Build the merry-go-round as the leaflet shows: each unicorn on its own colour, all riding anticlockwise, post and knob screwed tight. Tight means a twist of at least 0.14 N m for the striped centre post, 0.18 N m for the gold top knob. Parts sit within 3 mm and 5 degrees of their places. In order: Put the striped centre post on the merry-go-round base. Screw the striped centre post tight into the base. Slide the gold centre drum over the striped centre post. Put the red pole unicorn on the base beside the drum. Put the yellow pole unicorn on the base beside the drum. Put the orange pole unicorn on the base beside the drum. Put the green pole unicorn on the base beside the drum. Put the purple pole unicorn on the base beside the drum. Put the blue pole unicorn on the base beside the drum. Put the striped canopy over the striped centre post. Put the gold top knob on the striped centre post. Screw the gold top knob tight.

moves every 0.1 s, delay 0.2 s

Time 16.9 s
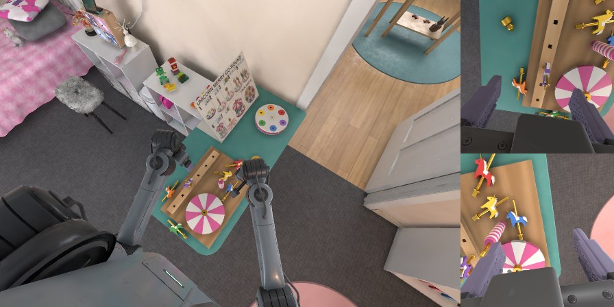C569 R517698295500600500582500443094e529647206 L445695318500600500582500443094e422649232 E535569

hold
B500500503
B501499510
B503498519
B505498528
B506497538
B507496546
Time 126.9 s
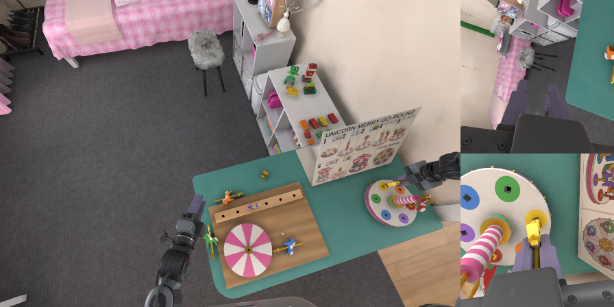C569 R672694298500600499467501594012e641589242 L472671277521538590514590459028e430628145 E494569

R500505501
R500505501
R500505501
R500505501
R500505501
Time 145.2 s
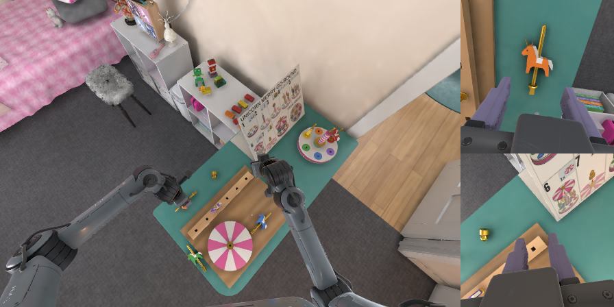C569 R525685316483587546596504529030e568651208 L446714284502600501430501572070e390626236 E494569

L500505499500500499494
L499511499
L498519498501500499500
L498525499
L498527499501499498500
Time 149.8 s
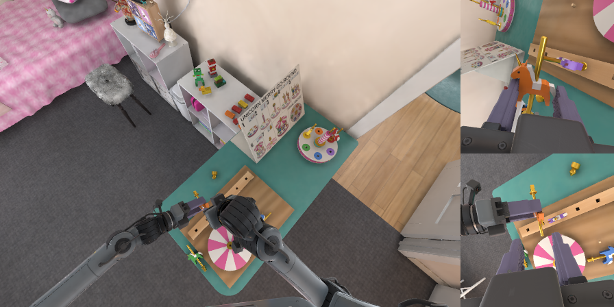C569 R484658268464592516582522553040e564651207 L472691274575546548488581442048e379623189 E494569

L509479495476485470500
L509480495476488471500
L508480496478490472500
L506485497483493479500
L504491497489496487500
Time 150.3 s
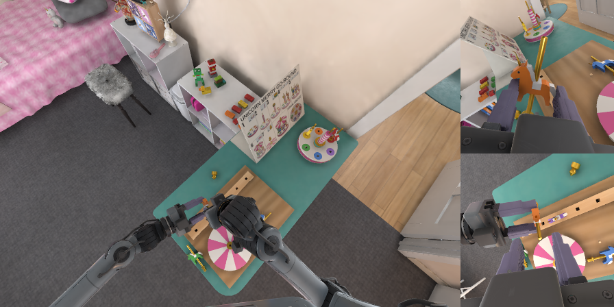C569 R484658268464592516582522553040e564651206 L476681272582525552537545419048e383625180 E494569

L502495499495498493500
hold
hold
B500500501
B500500508
B500500521
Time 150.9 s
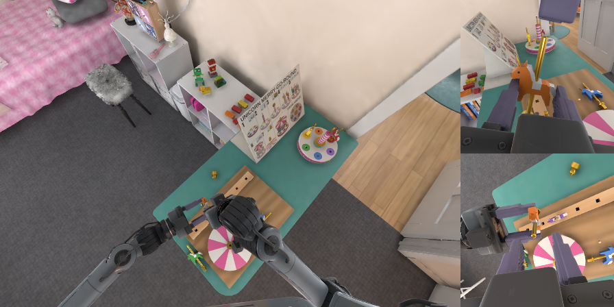C569 R484658268464592516582522553040e564651207 L477678271583520553545531417048e385625178 E494569

B500500535
B500500548
B500500558
B500500566
B500500571
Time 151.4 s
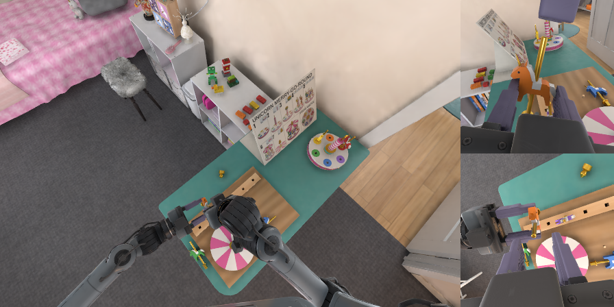C569 R484658268465592516582522553040e564651207 L477678271583520552545532417048e385625179 E494569

B500500572
B500500569
B500500564
R500500500500500501500 B500500556
B500500545
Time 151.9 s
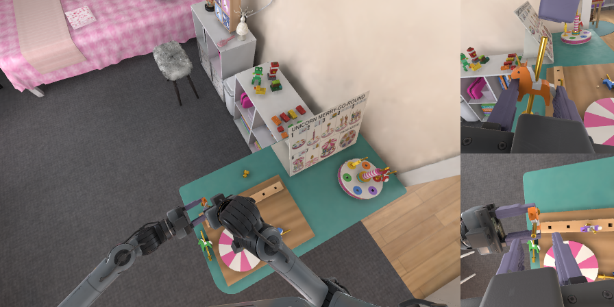C569 R484658268465592516582522553040e564651208 L477678271583520552545532417048e385625176 E494569

B500500532
B500500518
hold
hold
hold
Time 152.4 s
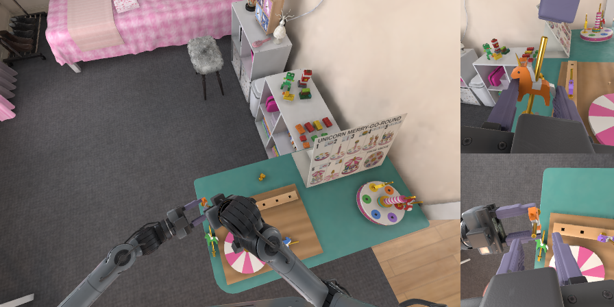C569 R484658268464592516582523553040e564651206 L477678271583520553545532417048e385625179 E494569

hold
hold
R500504500e500504500 L500504500e500504500
R500512500e500512500 L500512500e500512500
R500520500e500519500 L500519500e500519500
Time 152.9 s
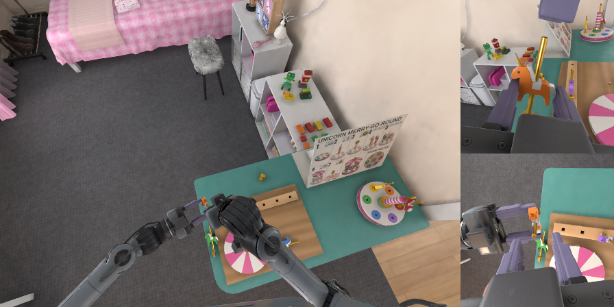C569 R484658268464592516582523553040e564650206 L477678271583520553545532417048e385625179 E494569

R500524500e501521499 L500524500e501522500
R500525500e502520498 L500526500e502523501
R501522500e501520499 L500522500e501521500
R500520500e500520500 L500520500e500520500
R500519500e499520501 L500518500e499519500
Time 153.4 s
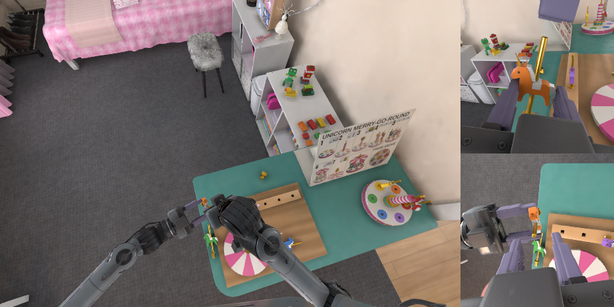C569 R484660268464592516582523553040e564651205 L477680272583520553545532417048e385626179 E494569

R500513500e498521503 L500513500e497517499
R500505500
L500501500
hold
L500501500
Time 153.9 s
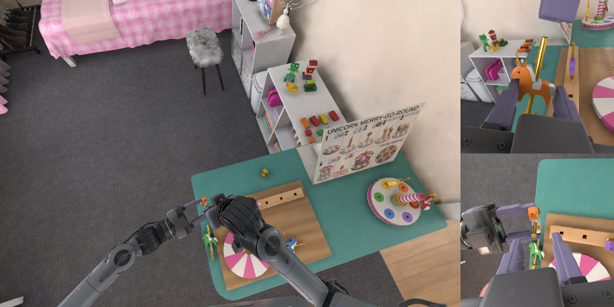C569 R484658268464592516582523553040e564651206 L477678271583520553545532417048e384625178 E494569

hold
R499502500
R498505501
R496511502500500499500
R493519503501500499500
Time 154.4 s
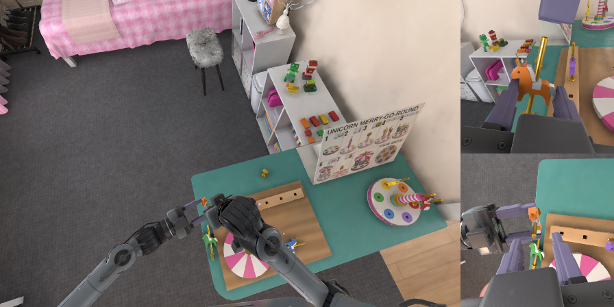C569 R484659268464592516582523553040e564651206 L477678271583520553545532417048e385625179 E494569

R490526504501500499500
R489529504501500498500
R489527504
R492520503501500499500
R495512501
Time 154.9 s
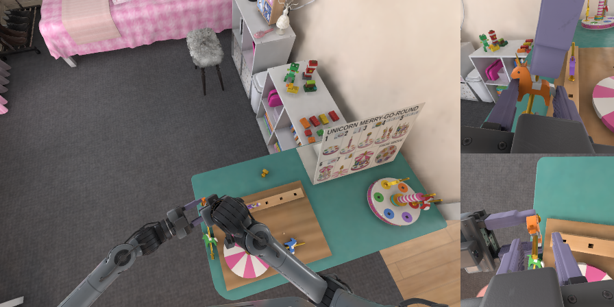C569 R478673270467593518583520553040e566651209 L477678271583520553545532417048e385625178 E494569

R498505501
hold
R500500500
R500500500500500500460
hold
hold
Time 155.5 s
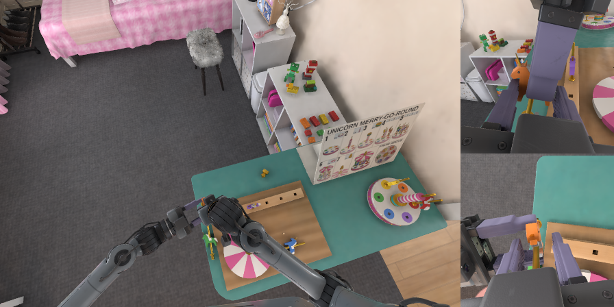C569 R477675270467593518583519553040e566651210 L477678271583520553545532417048e385625179 E494569

hold
hold
hold
hold
hold
L500500500500500500518
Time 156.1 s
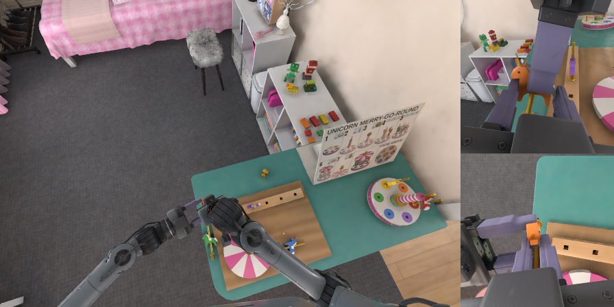C569 R477675270467593518583519553012e566651210 L477678271583520552545532417048e385625179 E494569

hold
hold
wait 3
R502499501 L499500499
R508497503 L495499497
R517494505501500499500 L489497493
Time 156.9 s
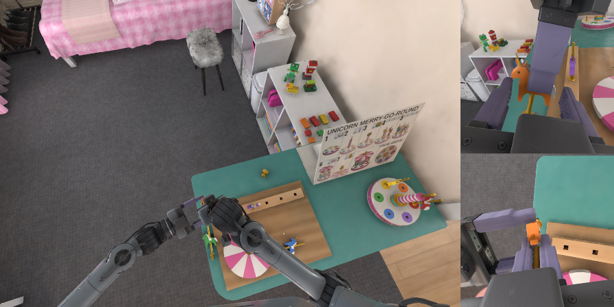C569 R478675270467593518583519553012e566651210 L477678271583520552545532417066e384625178 E494569

R532493508502500497500 L482495489
R546493512502499495500 L479495486
R554496514502499493500 L482496488
R557499514503499492500 L488497492
R559500516504499491500
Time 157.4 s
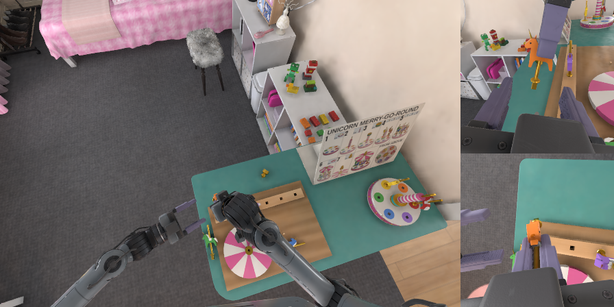C569 R494672275471594520583514554012e571650202 L469676266583520552545531417066e378617175 E494569

R560500515503499490500
R559500515503498490500 L500500500
R558500515503498491500
R559501514503499491500
R559500515503499490500
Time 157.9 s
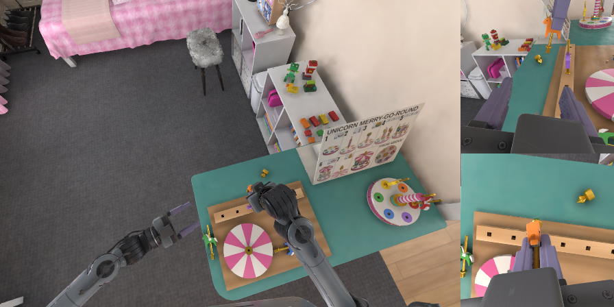C569 R526672283486596525582497557012e577647194 L467675265583520552545532417066e377615175 E494569

R560500515503499490500
R559500515503499490500
R559500515503498490500
R560499515503498490500
R559499515502499491500
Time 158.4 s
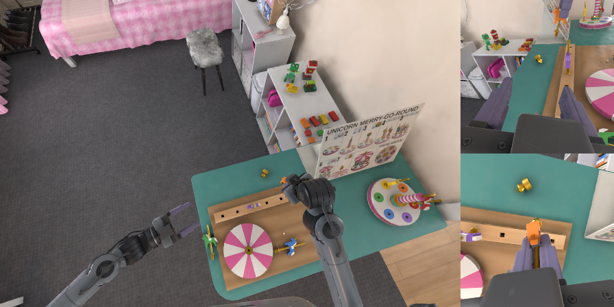C569 R561672292503595531578478559012e576646190 L467676265583520552545531417066e377615175 E494569

R559499515502499491500
R559499514501499491500
R560499511500499492500
R560499508498498495500
R558500504496498498500
